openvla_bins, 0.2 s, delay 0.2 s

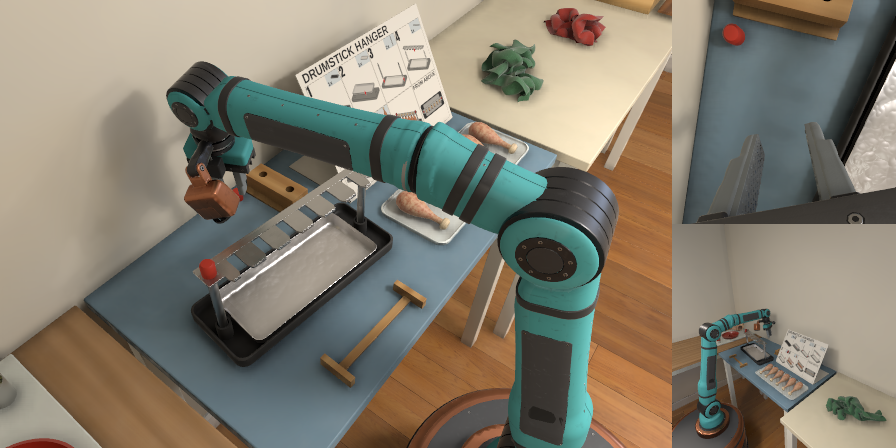R -199 -72 1015, 4 56 83, 98 15 -15, 34. Camera 838, 0 -69 -73

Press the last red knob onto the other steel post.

127 125 146 143 111 109 79
